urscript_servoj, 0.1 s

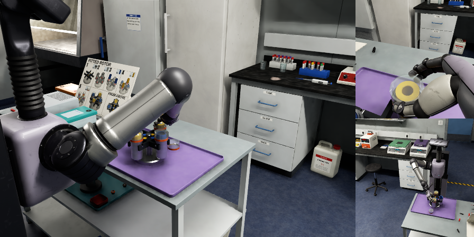R joints 129 25 36 103 8 6 1, 568 40 139, 2 74 -67, 100 -5 -2, 45, tips 13 10 105, 20 68 105, 5 68 105, -8 37 47. Torso joints 694. Base. Camera -280 -741 627, 72 59 -38, 63 -77 0
servoj([2.2431, 0.4396, 0.6253, 1.7938, 0.1466, 0.1124, 0.0240])
rq_move(112)
set_thumb([0.013, 0.010, 0.105])
set_index([0.020, 0.068, 0.105])
set_middle([0.005, 0.068, 0.105])
set_ring([-0.008, 0.037, 0.047])
set_torso([0.694])
set_base([0.000, 0.000, 0.0000])

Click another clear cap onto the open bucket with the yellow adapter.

servoj([2.2160, 0.4454, 0.6349, 1.7898, 0.1342, 0.1249, 0.0173])
rq_move(160)
set_thumb([0.014, 0.025, 0.103])
set_index([0.020, 0.061, 0.104])
set_middle([0.005, 0.060, 0.104])
